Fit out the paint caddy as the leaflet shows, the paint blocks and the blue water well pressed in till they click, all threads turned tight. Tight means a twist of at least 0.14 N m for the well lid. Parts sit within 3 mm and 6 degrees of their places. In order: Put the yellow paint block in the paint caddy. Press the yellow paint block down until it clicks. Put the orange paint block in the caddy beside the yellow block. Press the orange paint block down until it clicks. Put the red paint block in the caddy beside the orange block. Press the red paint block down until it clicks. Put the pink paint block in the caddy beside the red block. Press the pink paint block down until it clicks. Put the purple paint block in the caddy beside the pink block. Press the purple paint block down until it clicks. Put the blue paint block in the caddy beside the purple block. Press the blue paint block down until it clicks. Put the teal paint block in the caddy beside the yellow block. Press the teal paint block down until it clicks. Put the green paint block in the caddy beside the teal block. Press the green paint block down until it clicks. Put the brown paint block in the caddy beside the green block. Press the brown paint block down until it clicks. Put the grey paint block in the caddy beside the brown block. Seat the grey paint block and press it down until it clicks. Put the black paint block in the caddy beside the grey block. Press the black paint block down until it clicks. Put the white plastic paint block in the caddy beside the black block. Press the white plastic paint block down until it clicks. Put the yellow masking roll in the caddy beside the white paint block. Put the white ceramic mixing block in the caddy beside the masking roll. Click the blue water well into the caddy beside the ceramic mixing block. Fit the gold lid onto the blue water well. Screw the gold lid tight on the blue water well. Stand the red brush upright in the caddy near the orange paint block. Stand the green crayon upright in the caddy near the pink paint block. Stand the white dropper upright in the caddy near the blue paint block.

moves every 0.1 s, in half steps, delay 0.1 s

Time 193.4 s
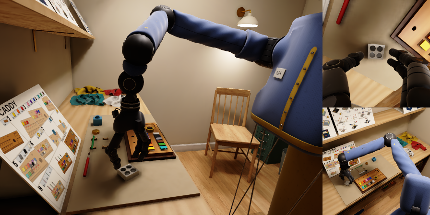C518 R480591389500600500568500573066t500455676i515543678m485543678e501465488

R503516496
R502528499500502500500
R502532499500504500500
R502528499
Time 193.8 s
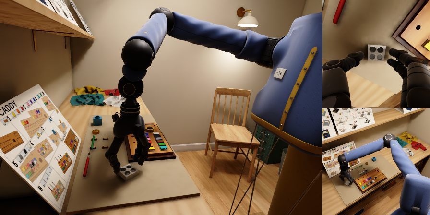C518 R480595389500600500569500572066t500455676i515543678m485543678e500467488

R502520499
R503510498
R503502498
hold
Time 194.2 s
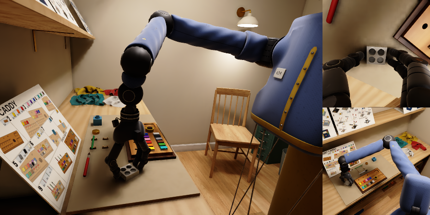C518 R480599389500600500570500572066t500455676i515543678m485543678e500471487

Rt500504500i500496500m500496500
Rt500505500i500495500m500495500
Rt500505500i500495500m500495500
Rt500505500i500495500m500495500
Rt500505500i500495500m500495500
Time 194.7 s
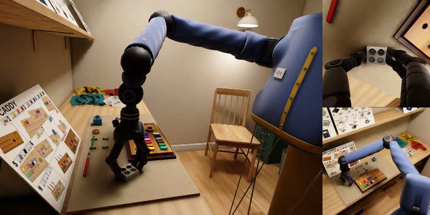C518 R480599389500600500570500572055t500461677i515538678m485538678e500471487

Rt500505500i500495500m500495500
Rt500501500i500499500m500499500
Rt500505499i500496499m500496499
Rt500509498i500493498m500493498
Rt500512497i500491498m500490498
Rm500491498
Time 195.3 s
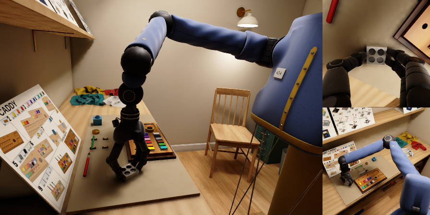C518 R480599389500600500570500572049t500463677i515535678m485535678e500471487

Rt500512497i500490498m500490498
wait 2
R502484499
R502466503
R504440519500504500500
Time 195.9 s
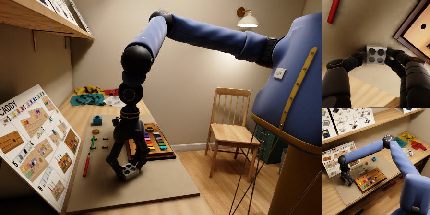C518 R480598389500600500570500572048t500464676i515535678m485535678e500470487

R509426541500506500500
R511442577500512500500e510464579
R516472610500518500500e512482603
R518492625502520499500e515496620
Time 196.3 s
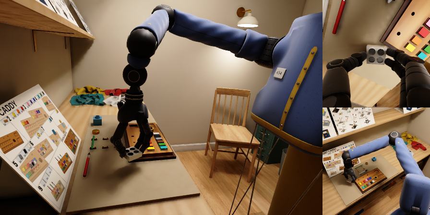C518 R482586401499600500574501567048t500464676i515535678m485535678e502462498

R519498627502520499500e519504620
R518498623502520499500e524504617
R517496621502520499500e530502614
R517496621503520498500e533502608
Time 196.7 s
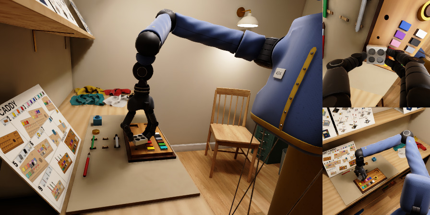C518 R485586428499600500583501555048t500464676i515535678m485535678e506461524

R518496623503520498500e538506609
R518498623505520497500e542506603
R518498625506520499500e546504598
R518498623508520498500e547504593
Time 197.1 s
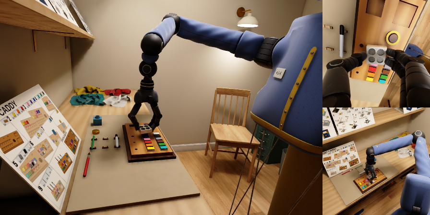C518 R489586458500600502591499540048t500464676i515535678m485535678e517462553

R519498620508518498500e551500591
R516504610506516499500e550480568
R514512591505514497500e541482553
R509520557503510498500e522502531
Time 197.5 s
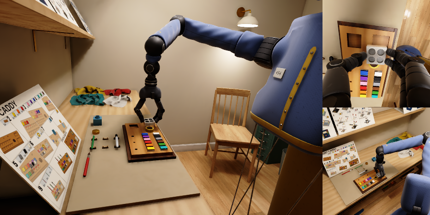C518 R493587482502600506596497529048t500464676i515535678m485535678e527459569

R504524523
R502516503
R502504499503500501500
hold
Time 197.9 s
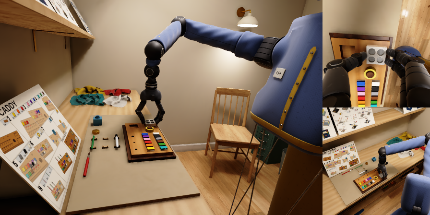C518 R493591485502600506596496527048t500464676i515535678m485535678e528461571

hold
hold
hold
R501496497
R502496495
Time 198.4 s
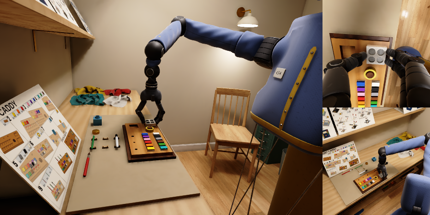C518 R493591486502600507596496527048t500464676i515535678m485535678e528461571

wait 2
R502496499
hold
R502498499
R503500498
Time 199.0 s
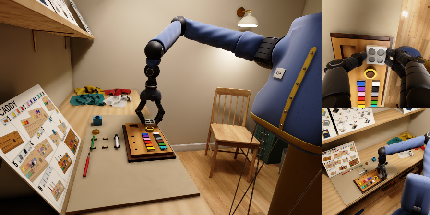C518 R493591485502600507596496527048t500464676i515535678m485535678e528461570

R503504496497500499500
R504504495
R503504496500500500500
R500500496
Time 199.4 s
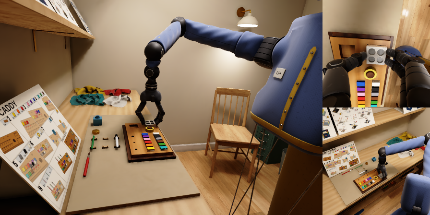C518 R493593485502600506596496527048t500464676i515535678m485535678e527462571

R500500496498500501500
R502500499493500504500
R504500500491500505500
R505502502491500505500
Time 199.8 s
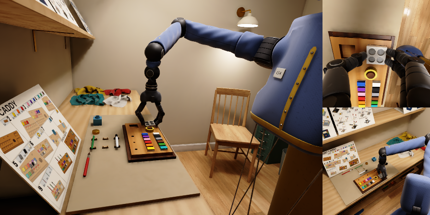C518 R493593485501600503596498527048t500464676i515535678m485535678e528463572

R504502500t500506499i500495499m500495499
Rt500501500i500500501m500501500
Rt500499500i500502500m500502500
Rt500497500i500502500m500503500
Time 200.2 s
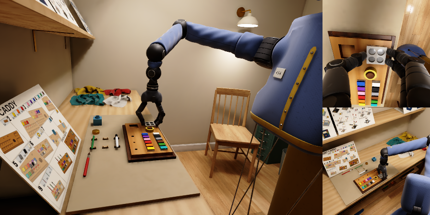C518 R493594485499600500596501527051t500463677i515536679m485536678e531464576

R502498499t500496500i500503500m500503500
Rt500495500i500504500m500504500
hold
Ri500503500
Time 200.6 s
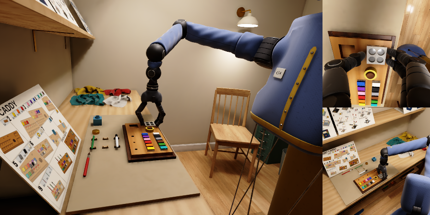C518 R493594485499600500596500527060t500458677i515540678m485541678e531464576

Ri500502500
hold
Ri500502500
Ri500501500
Ri500500499
Ri500499500
hold
R502488499
R502474499
R490450499t500502500i500499500m500498500
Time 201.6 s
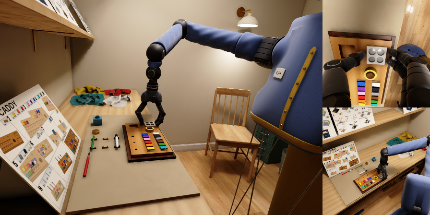C518 R493593485499600500596501527061t500457677i515541678m485541678e532463576

R472426500t500506499i500496499m500495499e511462499
R440426504t500502500i500498500m500498500e504462491
R404450505t500506499i500494499m500495499e488476475
R381480509t500499500i500500501m500501500e472494463
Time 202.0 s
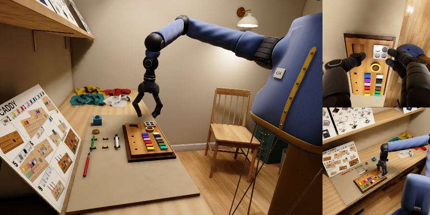C518 R486581485499600500596501527055t500461676i515539678m485538678e533457576

R371492511i500501500e465502453
R371496511t500497501e461506446
R373498511i500501500e458510441
R373496511e457508435
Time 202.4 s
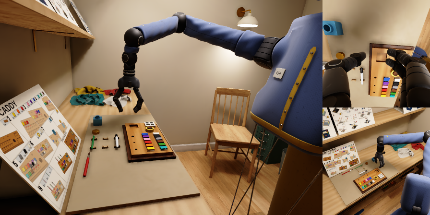C518 R456579488501600500596499527056t500460676i515539678m485538678e524456562

R373496511501502502500
R377502509
R386508509
R419518506
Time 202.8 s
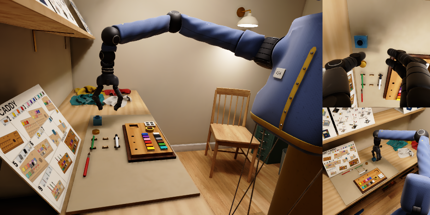C518 R432579490502600500596499527057t500460677i515539678m485539678e516458550

R459526505
R488524502
R500512500
R503500498
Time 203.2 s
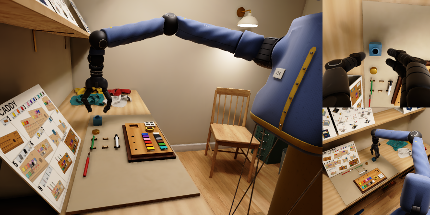C518 R420584492501600500596499527057t500460677i515539678m485539678e512463543

hold
hold
hold
hold
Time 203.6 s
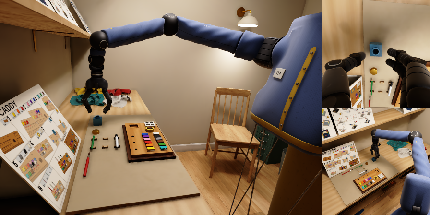C518 R420584491500600500596500527057t500460677i515539678m485539678e512463543

R503498501
hold
R504496500
hold
hold
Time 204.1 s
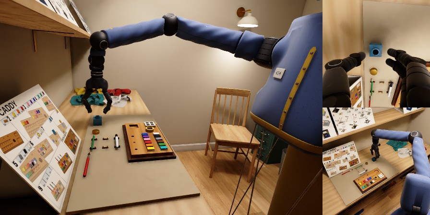C518 R421584492500600500596500527057t500460677i515539678m485539678e512463543

R500504500500498500500
R499514498500496500500
R499526498500496500500
R501534497501496502500
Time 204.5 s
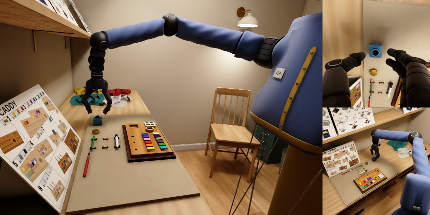C518 R420586492500600500596500528057t500460677i515539678m485539678e511464543

R502536499e490526490
R502534499e491520489
R503526498e492520491
R503518496
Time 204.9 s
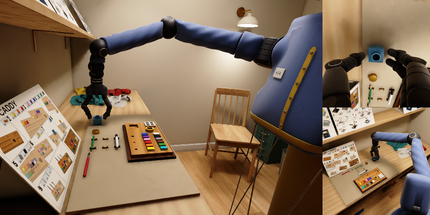C518 R420594492500600501596500530057t500460677i515539678m485539678e510467542

R503508498
hold
hold
Rt500505500i500496500m500497501
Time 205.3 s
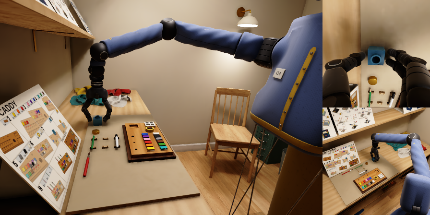C518 R420597492500600501596500530057t500460677i515539678m485539678e510469542

Ri500495500m500496501
Rt500505500i500495500m500495500
Rt500506500i500495500m500494500
Rt500506500i500495500m500494500
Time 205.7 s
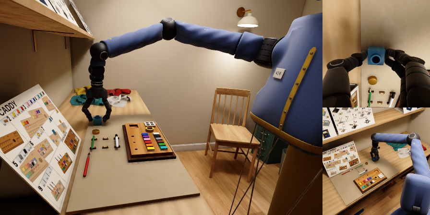C518 R420597492499600500596500530048t500464677i515535678m485535678e510469542

Rt500506500i500495500m500495500
Rt500500499i500499500m500499500
Rt500511497i500493498m500492498
Rt500522492i500485495m500484495
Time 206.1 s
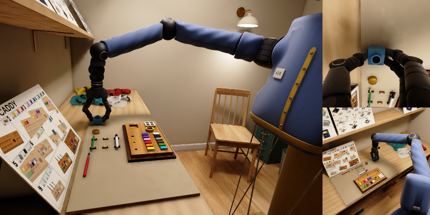C518 R420597492499600500596500530041t500467677i515532678m485531679e510469542

Rt500529489i500478493m500477493
Rm500478493
Ri500478493m500477492
hold
hold
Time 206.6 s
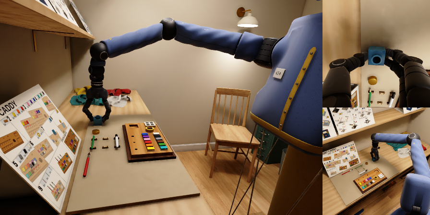C518 R420597492500600500596500530038t500470676i515530678m485530678e510469542

hold
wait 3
R501482497
R505464497
R519440494
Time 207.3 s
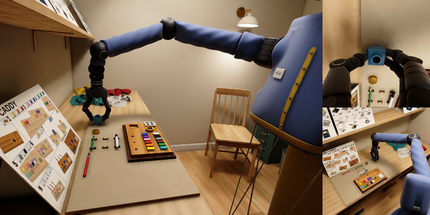C518 R420594492499600501596500530038t500470676i515530678m485530678e511467542

R540428489
R573442482
R604470476499502498500
R618490473501502497500e528490551
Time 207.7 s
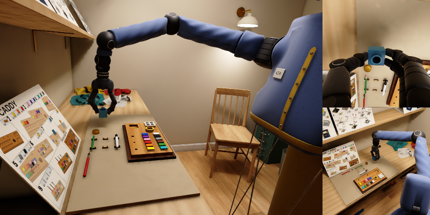C518 R431583489499600500596501529038t500470676i515530678m485530678e515461549

R619494470503502496500e524488539
R620496469504502495500e518492529
R619500470505502493500e511498519
R608506472505502493500e504502507
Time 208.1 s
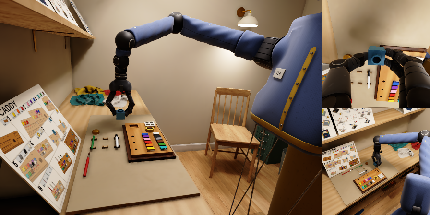C518 R456583483500600503596499528038t500470676i515530678m485530678e521458559

R590514477505502493500
R557524487
R524526494
R508516498501500497500
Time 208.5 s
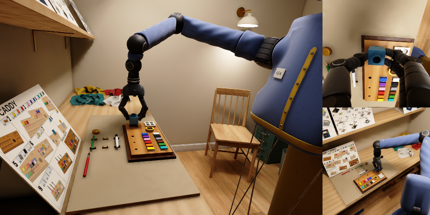C518 R471587480503600505596496527037t500470676i515530678m485530678e522458560

R503504498
hold
hold
R501500497
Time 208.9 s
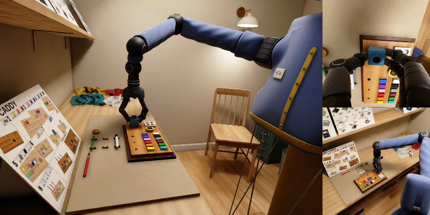C518 R472588480504600506596495527038t500470676i515530678m485530678e521460560

R500504496502500499500
R502506495
R503504494
R502502495
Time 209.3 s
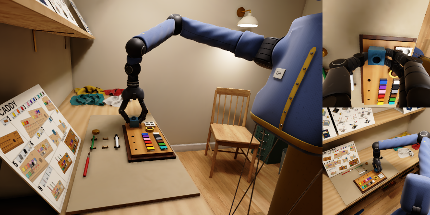C518 R472590479505600506596494527038t500470676i515530678m485530678e520461558

R499498494498500501500
R501500497497500502500
R503502501493500504500
R504504503491500505500
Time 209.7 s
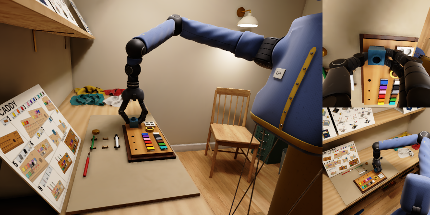C518 R471591479504600505596495527037t500470676i515530678m485530678e520461559

R505506504491500505500
R505502502493500504500
hold
R501496497
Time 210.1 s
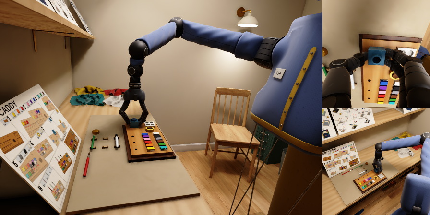C518 R472592479501600499596499527037t500470676i515530678m485530678e523464565

hold
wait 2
R502498499
R502500499
hold
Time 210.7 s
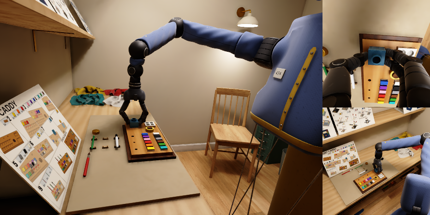C518 R472592479501600499596499527037t500470676i515530678m485530678e523464565

hold
hold
R502504499
R502512499
R503516498
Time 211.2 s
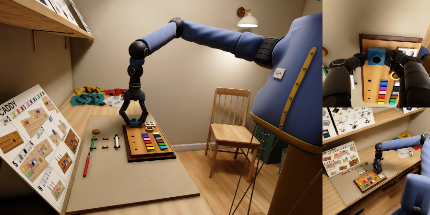C518 R472593479501600499596499527037t500470676i515530678m485530678e523464565

R503520498
hold
R502516499
R502506499
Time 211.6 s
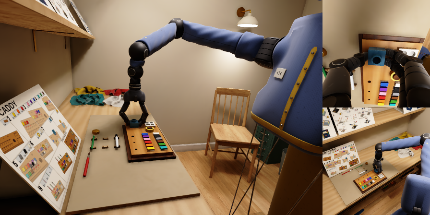C518 R472594479501600499596500527037t500471676i515531677m485531677e523465565

R503496501e501494497
R502492499e502492499
R503490498501500502500e501498502
hold
